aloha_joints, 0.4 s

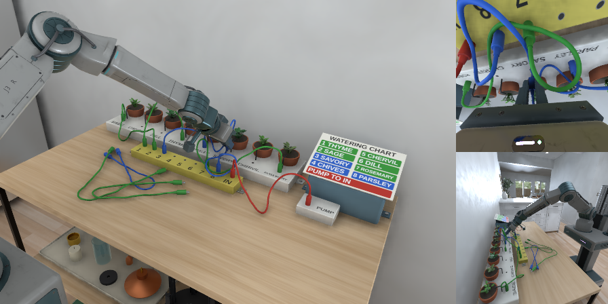R joints -20 61 -46 87 -78 -28 107, 782 -108 78, 65 -10 -75, 16 99 1, 12. Torso joints 427. Base. Camera -76 -588 625, 75 42 -51, 51 -86 4
[-0.352, 1.068, -0.811, 1.514, -1.363, -0.491, 1.872, 0.11, 0.427, 0.000, 0.000, 0.000]

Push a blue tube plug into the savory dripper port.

[-0.351, 1.072, -0.807, 1.515, -1.353, -0.491, 1.863, 0.00, 0.427, 0.000, 0.000, 0.000]
